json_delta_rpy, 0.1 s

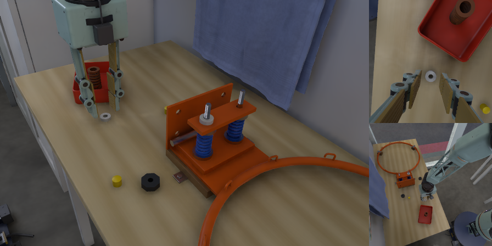R 431 578 48, 0 0 -100, 0 100 0, 41. Camera 1007 358 465, -61 50 -62, 60 80 5

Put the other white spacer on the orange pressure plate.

{"arm": {"position": {"x": -0.3, "y": 0.9, "z": -8.1}}}
